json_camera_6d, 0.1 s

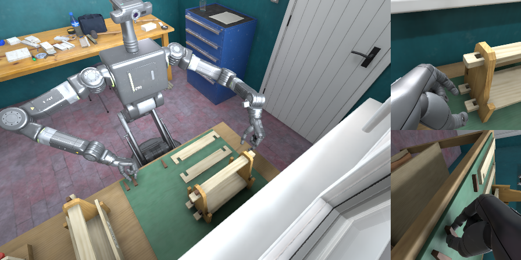R -311 236 924, 28 93 23, 81 -36 47, 1, tips 15 35 124, 16 59 126, 6 44 74, -10 40 66, -21 39 60. L 246 75 900, -47 80 38, -60 -60 52, 19, tips 14 -23 125, 15 -71 125, 7 -43 74, -10 -41 66, -21 -39 60. Base. Camera 880, 1 -66 -75
{"right": {"position": [-0.311, 0.236, 0.924], "rotation": [-0.518, -0.053, 0.854, 0.807, -0.360, 0.468], "gripper": 0.001, "thumb": [0.015, 0.035, 0.124], "index": [0.016, 0.059, 0.126], "middle": [0.006, 0.044, 0.074], "ring": [-0.010, 0.040, 0.066], "little": [-0.021, 0.039, 0.060]}, "left": {"position": [0.246, 0.075, 0.900], "rotation": [-0.645, -0.011, -0.764, -0.604, -0.605, 0.519], "gripper": 0.019, "thumb": [0.014, -0.023, 0.125], "index": [0.015, -0.071, 0.125], "middle": [0.007, -0.043, 0.074], "ring": [-0.010, -0.041, 0.066], "little": [-0.021, -0.039, 0.060]}, "base": [0.000, 0.000, 0.000]}

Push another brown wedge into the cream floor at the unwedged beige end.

{"right": {"position": [-0.311, 0.237, 0.924], "rotation": [-0.520, -0.054, 0.853, 0.807, -0.358, 0.469], "gripper": 0.000, "thumb": [0.015, 0.038, 0.124], "index": [0.017, 0.054, 0.126], "middle": [0.006, 0.044, 0.075], "ring": [-0.010, 0.040, 0.067], "little": [-0.021, 0.039, 0.060]}, "left": {"position": [0.245, 0.075, 0.900], "rotation": [-0.644, -0.011, -0.765, -0.604, -0.605, 0.518], "gripper": 0.019, "thumb": [0.015, -0.023, 0.125], "index": [0.015, -0.070, 0.125], "middle": [0.006, -0.043, 0.074], "ring": [-0.010, -0.041, 0.066], "little": [-0.022, -0.039, 0.059]}, "base": [0.000, 0.000, 0.000]}
